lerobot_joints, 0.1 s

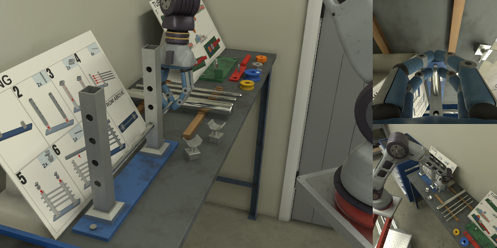R joints 67 34 103 15 50 142, 527 -470 88, 14 17 -98, -77 63 0, 0, tips 18 -7 146, 18 6 146, -18 12 147, -18 -11 147. Torso joints 419. Base. Camera 819 445 539, -30 -83 -47, -94 34 0
{"j1.pos": 67.3, "j2.pos": 33.6, "j3.pos": 103.1, "j4.pos": 14.7, "j5.pos": 50.1, "j6.pos": 141.9, "grip.pos": 0, "thumb_x.pos": 17.9, "thumb_y.pos": -7.0, "thumb_z.pos": 146.4, "index_x.pos": 18.4, "index_y.pos": 6.0, "index_z.pos": 146.1, "middle_x.pos": -18.4, "middle_y.pos": 11.8, "middle_z.pos": 147.4, "ring_x.pos": -18.4, "ring_y.pos": -11.1, "ring_z.pos": 147.0, "t1.pos": 419.3, "forward.pos": 0.0, "left.pos": 0.0, "turn_left.pos": 0.0}

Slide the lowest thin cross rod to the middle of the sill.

{"j1.pos": 66.5, "j2.pos": 33.2, "j3.pos": 103.9, "j4.pos": 14.9, "j5.pos": 49.6, "j6.pos": 142.4, "grip.pos": 0, "thumb_x.pos": 17.9, "thumb_y.pos": -4.7, "thumb_z.pos": 145.6, "index_x.pos": 18.4, "index_y.pos": 2.5, "index_z.pos": 144.4, "middle_x.pos": -18.4, "middle_y.pos": 3.7, "middle_z.pos": 144.3, "ring_x.pos": -18.4, "ring_y.pos": -3.1, "ring_z.pos": 144.0, "t1.pos": 419.3, "forward.pos": 0.1, "left.pos": 0.1, "turn_left.pos": 0.0}
